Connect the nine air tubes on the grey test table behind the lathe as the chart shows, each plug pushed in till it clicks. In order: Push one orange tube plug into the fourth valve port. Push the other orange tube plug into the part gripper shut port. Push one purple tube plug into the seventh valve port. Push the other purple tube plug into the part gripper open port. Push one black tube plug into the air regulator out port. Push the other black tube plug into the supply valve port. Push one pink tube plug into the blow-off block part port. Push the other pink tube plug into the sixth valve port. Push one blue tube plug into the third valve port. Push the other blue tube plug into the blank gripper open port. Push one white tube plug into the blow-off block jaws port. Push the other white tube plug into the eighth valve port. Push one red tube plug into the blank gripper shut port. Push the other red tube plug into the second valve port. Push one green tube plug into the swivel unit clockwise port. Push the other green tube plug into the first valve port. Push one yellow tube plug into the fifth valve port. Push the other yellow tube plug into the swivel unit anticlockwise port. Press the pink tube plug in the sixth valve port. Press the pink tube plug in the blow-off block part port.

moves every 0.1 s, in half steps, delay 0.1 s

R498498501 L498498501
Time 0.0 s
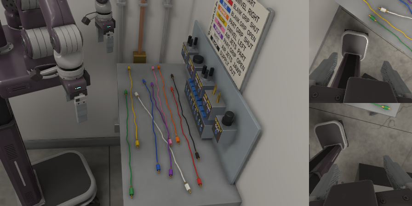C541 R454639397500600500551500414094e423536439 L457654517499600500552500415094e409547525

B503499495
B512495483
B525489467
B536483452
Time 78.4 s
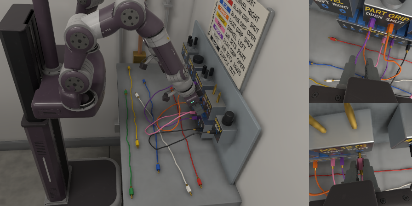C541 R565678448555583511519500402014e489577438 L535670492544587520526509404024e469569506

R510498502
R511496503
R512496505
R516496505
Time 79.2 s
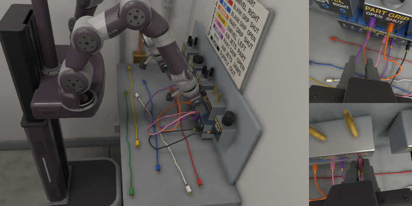C541 R568678448554583510519500402014e494577439 L534670492545587520526509404024e469569506

R528494505
R526494506
R531494506
R533494507
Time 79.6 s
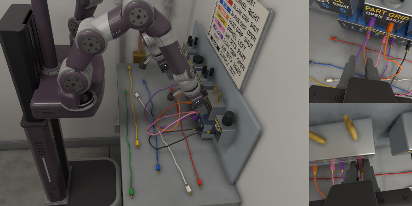C541 R569678448554584510518500402014e496576439 L534670492545587520526509404024e469569506

R505502502500500500500
hold
hold
hold
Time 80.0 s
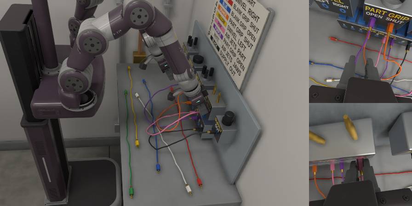C541 R569678448553584510518500402014e496576439 L535670492544587520526509404024e469569506

hold
hold
R504500503500500500510 L499504507500496500500
R500498500500500500507 L494508514500490500500
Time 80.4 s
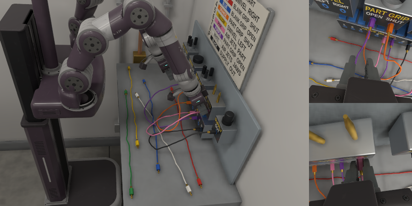C541 R569678448553584510518500402014e496576439 L535670492544587520526509404024e469569506

R496494500 L487512527501480497500
R488484499 L480516535503472496500
R479468495499504498500 L475522543503466496500
R471456488499510498500 L474524545501464497500
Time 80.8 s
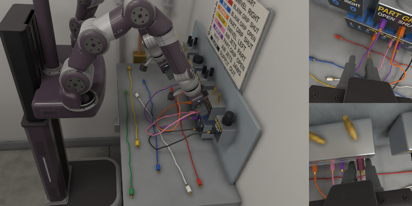C541 R569677448553584510518500402021e495575439 L533673497542587526538509408024e469570506

R465458480498520496500 L474524548500462496500
R460474472498530496500 L474524548502462495500
R457496466496536497500 L473524546503462496500
R458516464496540497500 L474526545503464496500
